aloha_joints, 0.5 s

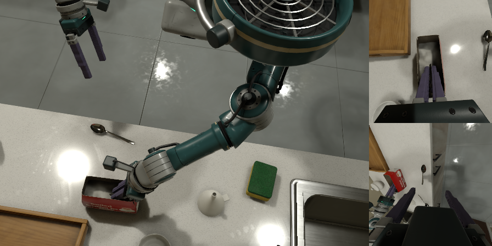R joints 64 34 -55 95 85 -88 102, 372 -66 1085, 2 46 -89, -76 -58 -31, 80. L joints 75 39 -100 54 -70 44 -38, 498 225 960, 34 -32 -88, -68 -73 0, 6. Torso joints 679. Camera 598 542 1854, -35 -37 -86, -80 60 7
[1.313, 0.674, -1.741, 0.934, -1.219, 0.770, -0.663, 0.07, 1.114, 0.602, -0.959, 1.660, 1.489, -1.532, 1.783, 1.00, 0.679]

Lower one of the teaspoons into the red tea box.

[1.283, 0.716, -1.722, 0.981, -1.208, 0.714, -0.689, 0.01, 1.114, 0.601, -0.959, 1.661, 1.488, -1.532, 1.784, 1.00, 0.679]
